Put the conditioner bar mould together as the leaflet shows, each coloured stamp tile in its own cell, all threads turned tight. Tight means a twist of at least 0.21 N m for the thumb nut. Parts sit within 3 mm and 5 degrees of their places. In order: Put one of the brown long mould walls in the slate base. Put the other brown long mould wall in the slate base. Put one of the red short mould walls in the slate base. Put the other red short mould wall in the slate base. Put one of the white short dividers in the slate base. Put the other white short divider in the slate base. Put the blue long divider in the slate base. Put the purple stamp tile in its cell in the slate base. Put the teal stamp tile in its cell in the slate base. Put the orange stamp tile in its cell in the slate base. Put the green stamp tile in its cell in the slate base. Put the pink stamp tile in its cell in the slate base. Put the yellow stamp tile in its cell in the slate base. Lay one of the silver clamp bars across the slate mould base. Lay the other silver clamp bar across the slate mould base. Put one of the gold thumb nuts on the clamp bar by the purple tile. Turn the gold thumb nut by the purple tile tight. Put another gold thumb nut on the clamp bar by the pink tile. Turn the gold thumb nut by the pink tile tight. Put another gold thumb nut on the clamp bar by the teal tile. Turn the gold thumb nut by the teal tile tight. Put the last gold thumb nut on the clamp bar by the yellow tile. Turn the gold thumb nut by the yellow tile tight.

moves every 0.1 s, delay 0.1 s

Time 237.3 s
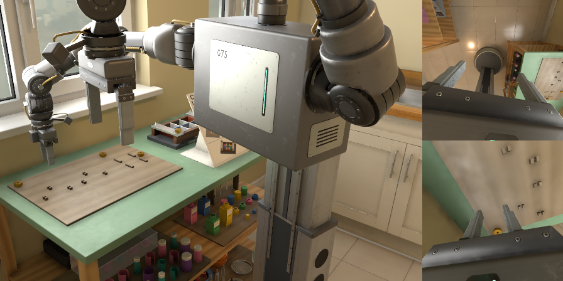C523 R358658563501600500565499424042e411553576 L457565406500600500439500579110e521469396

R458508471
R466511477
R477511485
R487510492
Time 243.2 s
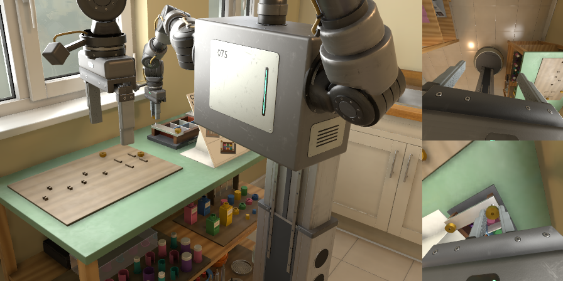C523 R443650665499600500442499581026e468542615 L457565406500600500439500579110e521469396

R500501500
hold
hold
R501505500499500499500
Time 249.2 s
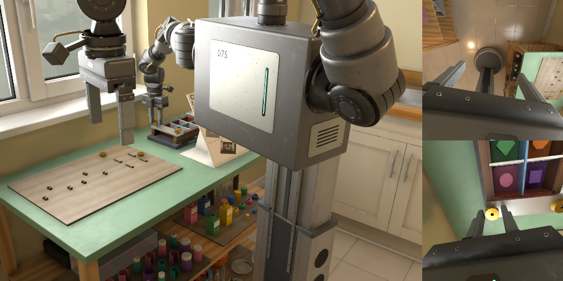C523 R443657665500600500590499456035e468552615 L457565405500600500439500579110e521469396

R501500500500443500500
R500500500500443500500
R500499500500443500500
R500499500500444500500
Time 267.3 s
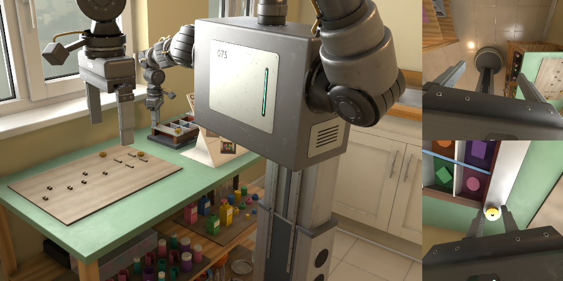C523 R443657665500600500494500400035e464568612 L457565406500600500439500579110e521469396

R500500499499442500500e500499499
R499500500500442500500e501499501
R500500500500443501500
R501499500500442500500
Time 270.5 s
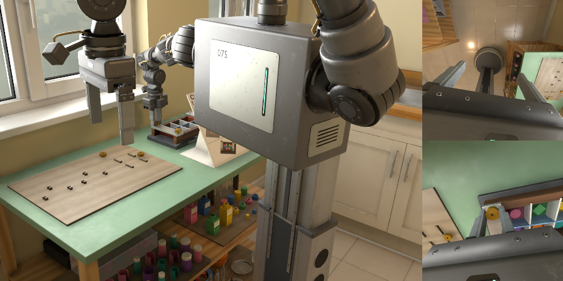C523 R443658665500600500569500572026e468566613 L457565406500600500439500579110e521469396

R500500500500555500500e494504498
R500500500500555499500e500499499
R501500500500557499500
R501500500500556499500e500500499
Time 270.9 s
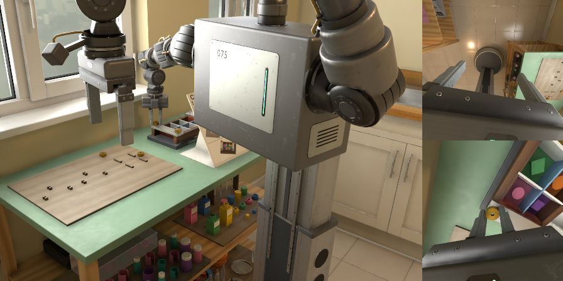C523 R443658665500600499600500495026e465568612 L457565405500600500439500579110e521469396

R501500500500556499500
R501500500500556499500e501499499
R501500500500556499500
R501500500500556499500e500499499
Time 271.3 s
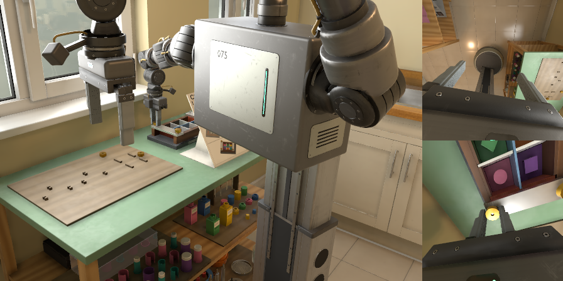C523 R442658665500600499562500421026e464568612 L457565405500600500439500579110e521469396

R501500500500557499500e503498500
R501500500500557499500e502499499
R502500500500557499500
R502500499500557500500e501502500
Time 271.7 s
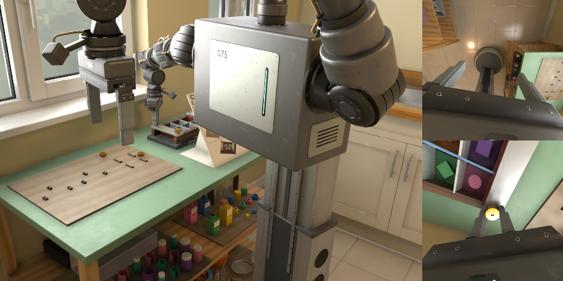C523 R442658665500600500481500402026e464568612 L457565405500600500439500579110e521469396

R501500499500553500500e505499501
R501500500500533500490
R501500500500512500490
hold
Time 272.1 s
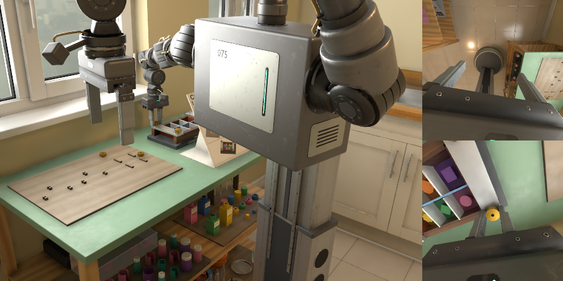C523 R443658665500600500422500437027e464569612 L457565405500600500439500579110e521469396

hold
hold
hold
R500500500500510500500e501499500
R500500500500518500500
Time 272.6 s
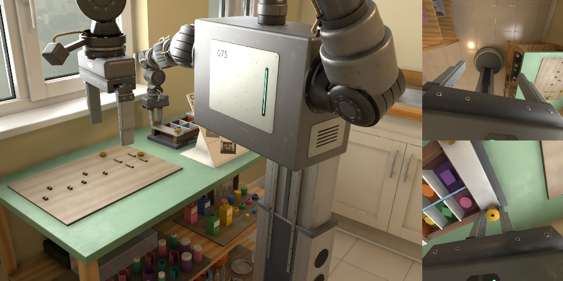C523 R443658665500600499421500439026e464569612 L457565405500600500439500579110e521469396

R500500500500513500500e502499501
hold
hold
hold
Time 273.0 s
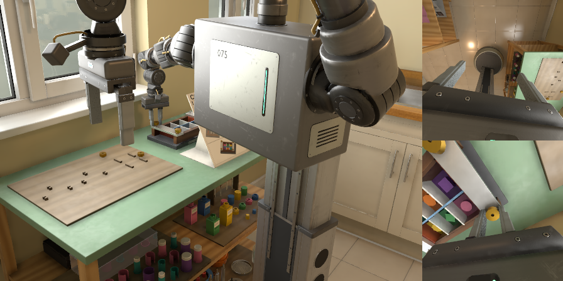C523 R443658665500600499412500452026e465568612 L457565406500600500439500579110e521469396

R501500500500502500510
hold
hold
hold
R500499500
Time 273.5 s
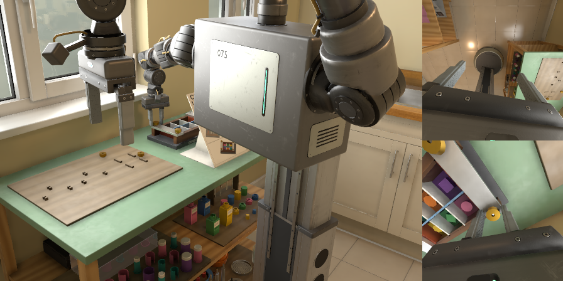C523 R443658665500600499412500453036e465568612 L457565406500600500439500579110e521469396

R500494500
R499489499500499500500
R497484497500495500500
R495482494500490500500e521481506
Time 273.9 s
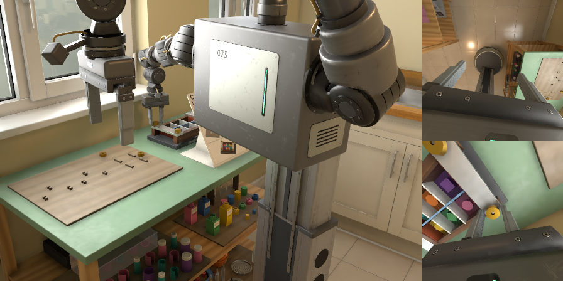C523 R443656665500600499412500453036e466567613 L457565406500600500439500579110e521469396

R489485487500481500500e521476506
R483493480500472500506e514479504
R476499474500463500500
R473503470500458500500
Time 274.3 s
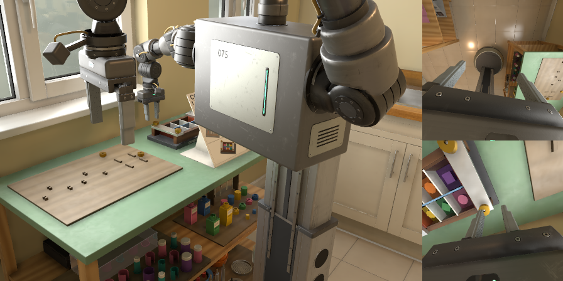C523 R438650659501600500428500430036e474558616 L458565406500600500439500579110e521469396

R471505469499455500500
R470506468499453500500
R470507469499453501500
R471507468499453501500
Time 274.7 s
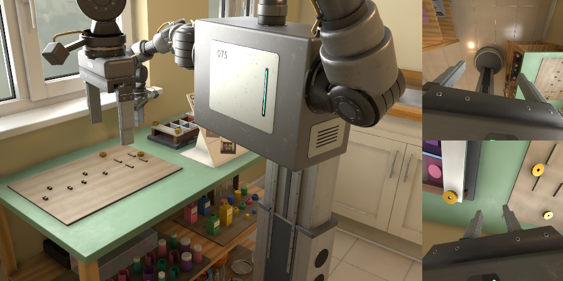C523 R426652646501600500488500401042e471554616 L457565406500600500439500579110e521469396

R471506468500454500500
R470506468500454500500
R470507468500453500500
R471507469500454500500e472498492
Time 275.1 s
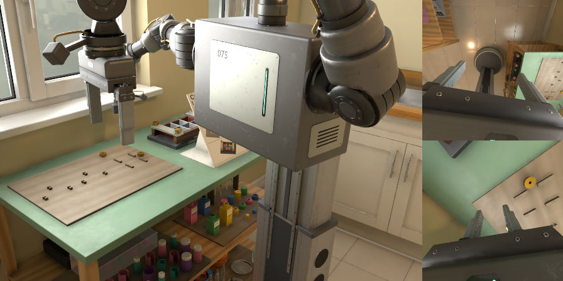C523 R413655631501600500556499417042e460550613 L457565406500600500439500579110e521469396

R472508470500455501500
R474509472499458501500
R478511476499465500500
R483512482500473500500
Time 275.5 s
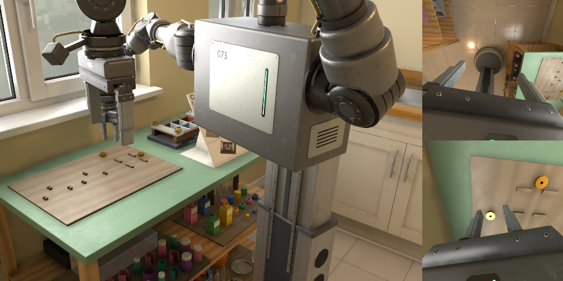C523 R401659618500600499596500472042e448549608 L457565406500600500439500579110e521469396

R489511488500483500500
R494509494500491501500
R499505498
hold
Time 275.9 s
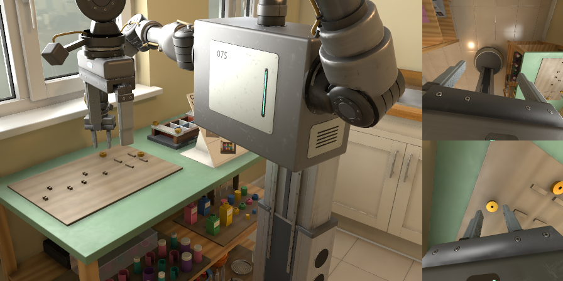C523 R396664612500600500600500501042e440550604 L457565405500600500439500579110e521469396

R500500500500500500500
hold
hold
R500504500
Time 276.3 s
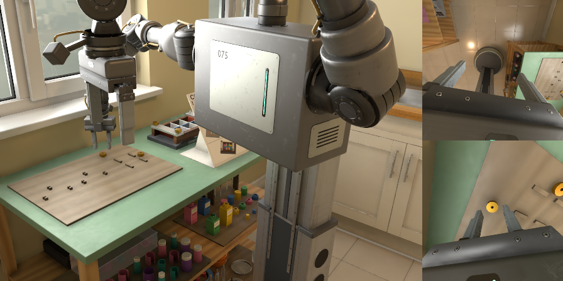C523 R396664612500600500600500502042e440551604 L457565406500600500439500579110e521469396

R499509500501501500500
R499514500
R500516500e485503491
R500513500e488501492
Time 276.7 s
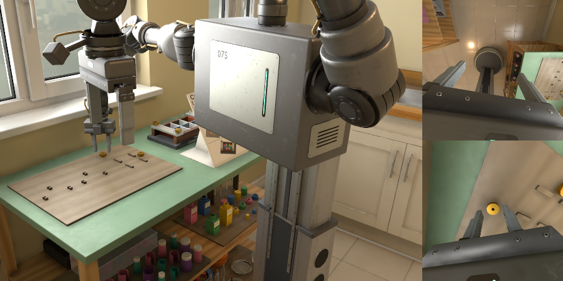C523 R396668612500600500600500501042e437552602 L457565406500600500439500579110e521469396

R500507500e493501495
R501503499
R501500500
hold
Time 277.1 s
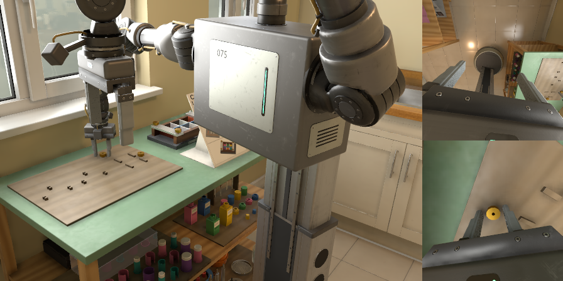C523 R396672612500600500600500501042e433552599 L457565405500600500439500579110e521469396

R500499500500500500460
R500500500500500500460
R500500500500500500460
R500500500500500500463
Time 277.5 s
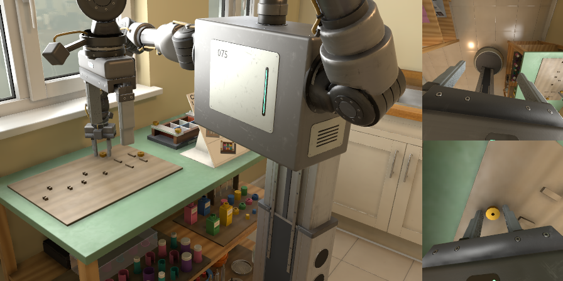C523 R396672612500600500600500501037e433552599 L457565406500600500439500579110e521469396

hold
hold
hold
hold
R501494499
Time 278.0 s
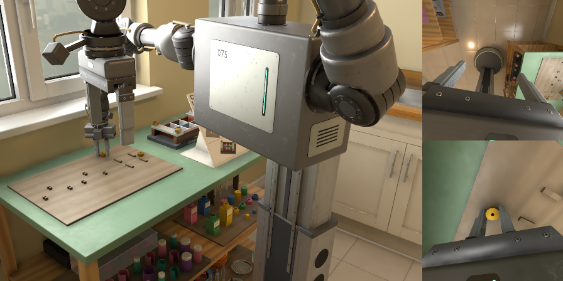C523 R396672612500600500600500501027e433553599 L457565406500600500439500579110e521469396

R502487500
R507479504e517487511
R514473508
R528470517
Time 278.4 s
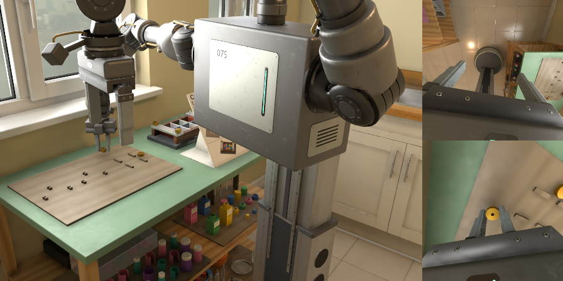C523 R397665613500600501600500501027e437550602 L457565406500600500439500579110e521469396

R540471524
R548473529
R552474532
R549477530
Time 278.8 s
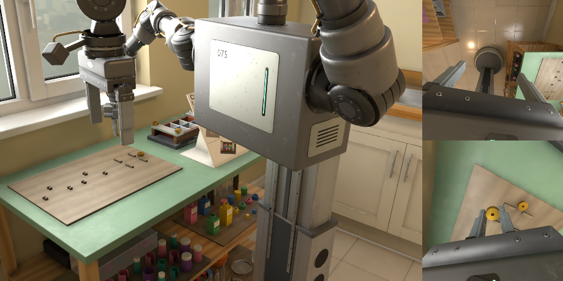C523 R415653625500600501600500501027e454539611 L457565406500600500439500579110e521469396

R545482527e538484507
R535492521e527491504
R527501517e515497502
R515507510e507505502
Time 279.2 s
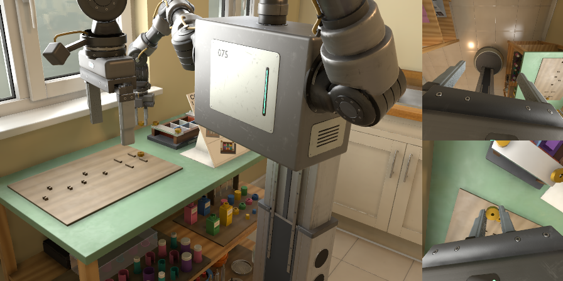C523 R433647636500600500600500501027e470532614 L458565405500600500439500579110e521469396

R505510504e501506501
Re497503500
hold
R500499499
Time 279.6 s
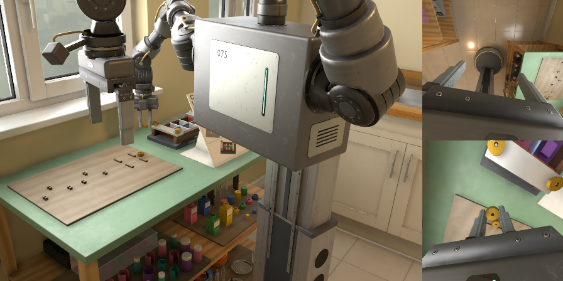C523 R435650638500600500600500501027e471534615 L457565406500600500439500579110e521469396

hold
hold
R500500500 B495500501
B487500504
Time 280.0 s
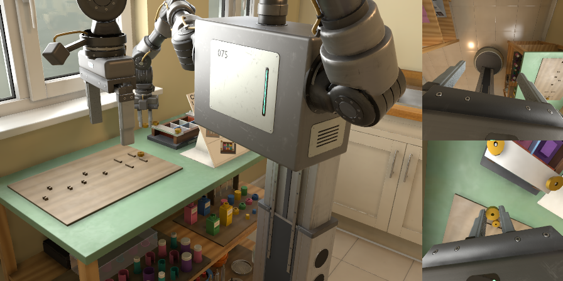C523 R435650638500600500600500501027e471533615 L457565406500600500439500579110e521469396

B478500507
B468500509
B460500511
B453499513
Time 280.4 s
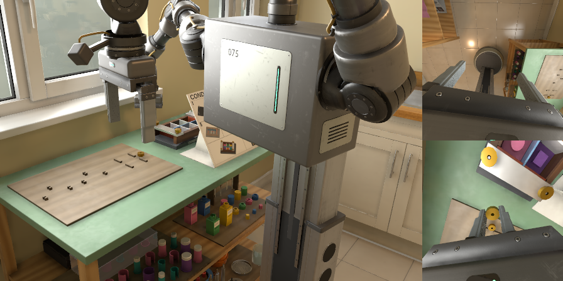C523 R441650643501600501600499503027e476534619 L467565410500600500437500578110e529469402

B447499515
B441499515
B437499516
B433499517
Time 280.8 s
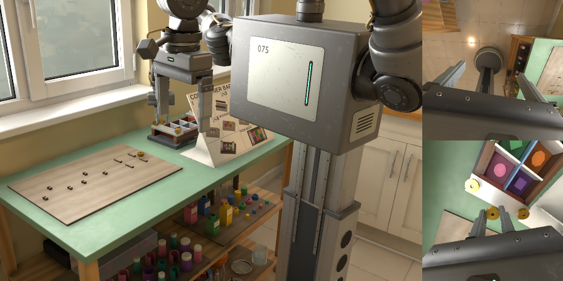C523 R452650653501600501600499507027e488533631 L490565422500600500434500575110e551469416

B432499517
B432499518
B434499518
B436499517
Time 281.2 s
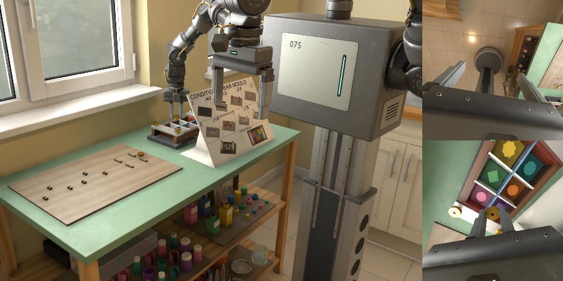C523 R467650667500600500599500513027e503533646 L517565439500600500430500571110e578469435

B439499516
B443499515
B450499513
B456499510
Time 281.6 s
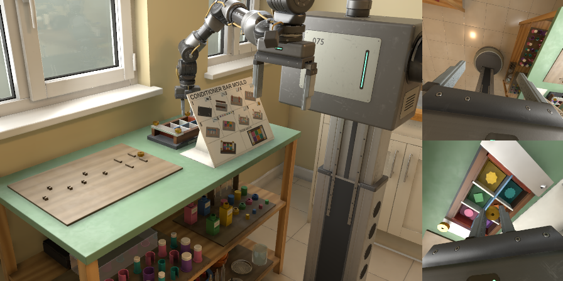C523 R478650679500600500598500518027e516534661 L540565454500600500426500568110e601469454

B464500508
B473500506
B483500505
B492500503
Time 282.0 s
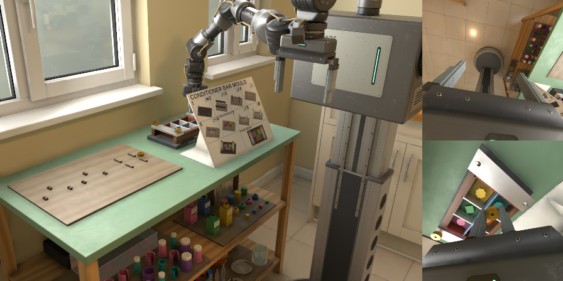C523 R485650687500600500598500520027e524533671 L552564464500600500425500566110e614469466

hold
hold
hold
hold
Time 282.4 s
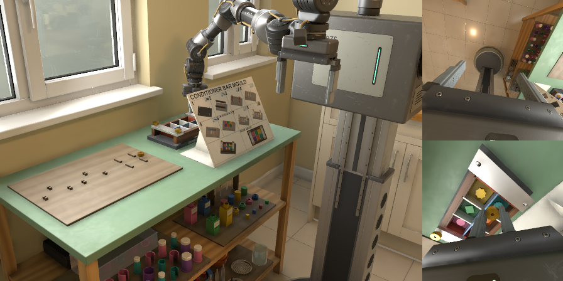C523 R485650687500600501598500520027e525534672 L552565463500600500425500566110e616469467

hold
R502499500500496500500
R502499499500491500500
R504498499500484500500
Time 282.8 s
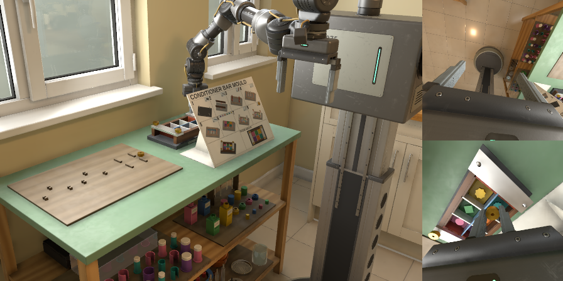C523 R485650687500600500597500524027e525533672 L552565464500600500425500566110e616469467

R507497500500477500500
R510496500500468500500
R512496500500461500500
R513496500499457500500
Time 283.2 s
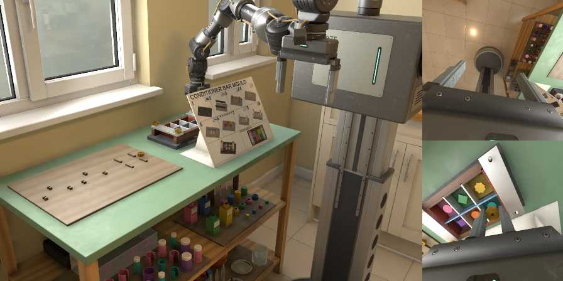C523 R488649687500600501579499561027e524529671 L552565464500600500425500566110e616469467

R512496500499455500500
R512497499500454500500e498489496
R513497499500454500500
R514497500499454500500
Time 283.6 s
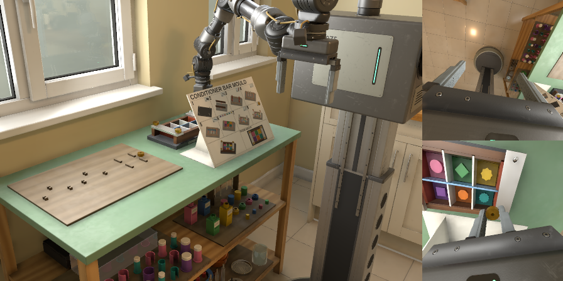C523 R494648687500600500522500598027e522524668 L552565464500600500425500566110e616469467

R514497500499453500500
R513498500500453501500
R512499500500455501500
R513501500500458500500e494499497
